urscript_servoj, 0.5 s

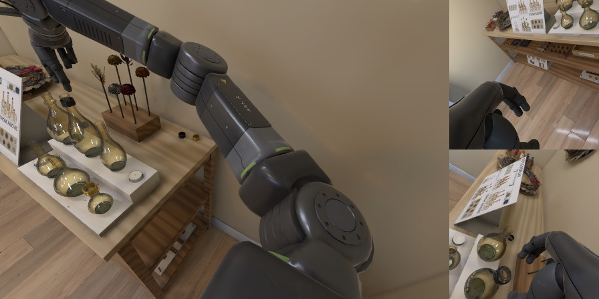R joints 109 29 -78 57 67 -83 38, 684 -253 1108, 0 0 -100, 98 -20 0, 51, tips 15 14 124, 24 80 126, 6 80 126, -10 40 66, -22 39 59. L joints 77 80 -38 113 94 -85 10, 422 362 1077, 0 -1 -100, -92 38 0, 44, tips 15 -17 124, 24 -77 125, 6 -76 125, -10 -40 66, -21 -39 59. Torso joints 240. Base. Head -57 40. Camera 84 -70 1335, 36 -65 -67, -84 -54 8
servoj([1.8974, 0.5125, -1.3639, 0.9983, 1.1635, -1.4428, 0.6602]) # right
rq_move(119) # right
set_thumb([0.015, 0.014, 0.124]) # right
set_index([0.024, 0.080, 0.126]) # right
set_middle([0.006, 0.080, 0.126]) # right
set_ring([-0.010, 0.040, 0.066]) # right
set_little([-0.022, 0.039, 0.059]) # right
servoj([1.3407, 1.3905, -0.6703, 1.9640, 1.6366, -1.4916, 0.1792]) # left
rq_move(137) # left
set_thumb([0.015, -0.017, 0.124]) # left
set_index([0.024, -0.077, 0.125]) # left
set_middle([0.006, -0.076, 0.125]) # left
set_ring([-0.010, -0.040, 0.066]) # left
set_little([-0.021, -0.039, 0.059]) # left
set_torso([0.240])
set_base([0.000, 0.000, 0.0000])
set_head([-1.0002, 0.6895])

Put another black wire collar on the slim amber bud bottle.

servoj([1.8610, 0.8099, -1.3412, 1.1995, 1.2104, -1.4272, 0.5731]) # right
rq_move(117) # right
set_thumb([0.015, 0.013, 0.124]) # right
set_little([-0.021, 0.039, 0.060]) # right
servoj([1.3430, 1.3845, -0.6605, 1.9599, 1.6362, -1.5027, 0.1798]) # left
rq_move(138) # left
set_ring([-0.010, -0.040, 0.065]) # left
set_torso([0.238])
set_base([0.000, 0.000, -0.0004])
